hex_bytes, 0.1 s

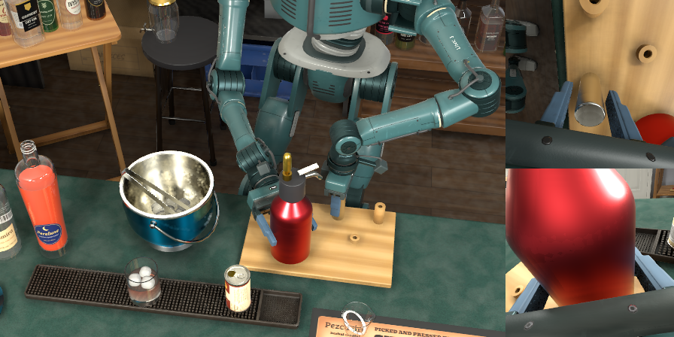R 73 1383 1218, 42 26 -87, -90 0 -44, 90. L 184 1410 1328, -1 100 1, -35 0 -94, 44. Base. Camera 1467, -1 70 72, 100 1 0

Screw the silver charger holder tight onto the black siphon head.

8008008008008008003BD80380A806800800800F75800800800
